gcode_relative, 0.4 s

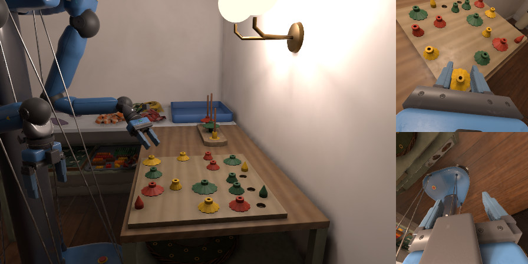R 201 -227 891, 0 0 -100, -8 -100 0, 94. L 367 166 900, 69 -33 -64, -43 -90 0, 42. Base. Camera 794 -830 1276, -22 93 -29, 97 23 1

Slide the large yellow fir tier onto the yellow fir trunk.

T2 G91 G1 X-3.9 Y-1.9 Z-6.4 A0.3 B0.0 C-0.2 S42.2
